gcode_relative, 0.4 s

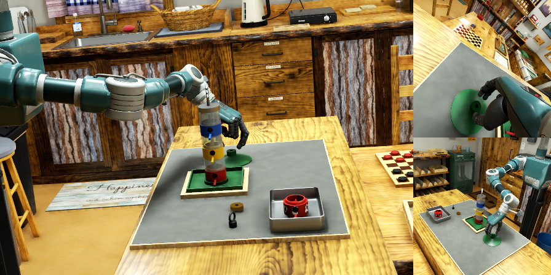R 610 162 66, 0 0 -100, 99 -15 0, 37, tips 15 21 124, 23 73 126, 6 73 125, -10 40 66, -22 39 59. Base. Camera 790 -1610 644, -13 95 -30, 99 11 -10

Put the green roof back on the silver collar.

G91 G1 X0.8 Y-0.9 Z-0.7 A0.0 B0.0 C0.0 S37.7
